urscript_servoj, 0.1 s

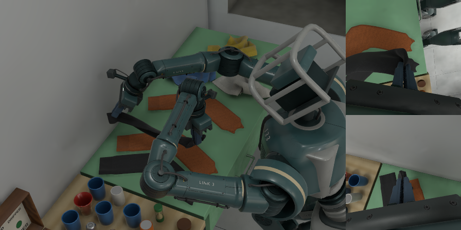R joints 100 -1 -81 51 -103 71 -153, 654 69 948, 51 26 -82, 46 -89 0, 4. L joints 108 29 -79 113 113 -102 -31, 348 74 944, 0 0 -100, -88 47 1, 4. Torso joints 220. Base. Camera -221 1115 2174, 38 -62 -68, -89 -46 -8
servoj([1.7403, -0.0090, -1.4168, 0.8972, -1.8016, 1.2427, -2.6774]) # right
rq_move(246) # right
servoj([1.8841, 0.5126, -1.3809, 1.9668, 1.9657, -1.7759, -0.5378]) # left
rq_move(246) # left
set_torso([0.220])
set_base([0.000, 0.000, 0.0000])

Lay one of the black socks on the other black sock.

servoj([1.7356, -0.0087, -1.4197, 0.9002, -1.8046, 1.2383, -2.6739]) # right
rq_move(242) # right
servoj([1.8779, 0.5137, -1.3842, 1.9699, 1.9588, -1.7720, -0.5383]) # left
rq_move(242) # left
